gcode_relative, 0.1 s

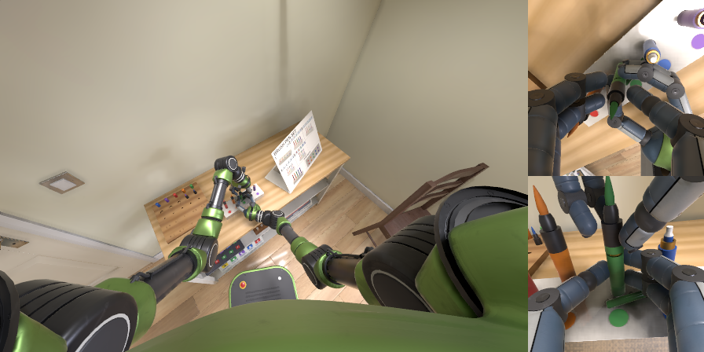R 544 49 66, 88 46 -10, 46 -89 0, 8, tips 0 -12 144, 12 12 145, -12 13 145. L 547 48 111, 5 15 -99, -33 -93 -16, 19, tips 0 19 145, 12 -16 146, -12 -17 146. Base. Camera 104 -10 939, 53 -8 -84, -15 -99 0

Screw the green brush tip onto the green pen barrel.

T1 G91 G1 X0.0 Y0.0 Z0.0 A0.0 B0.0 C0.0 S0.0
T2 G91 G1 X0.3 Y-0.6 Z0.2 A0.0 B-0.6 C12.2 S21.1
